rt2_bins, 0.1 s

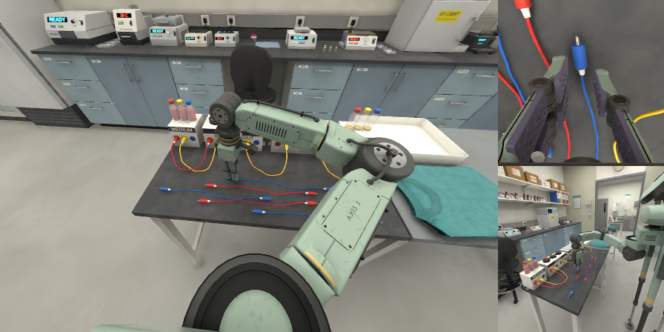R 628 99 49, 0 0 -100, 98 -20 0, 24. Base. Head 5 47. Camera 235 7 511, 68 6 -73, 9 -100 0

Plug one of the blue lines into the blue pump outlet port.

0 128 128 122 128 128 136 203 128 128 128 128 128
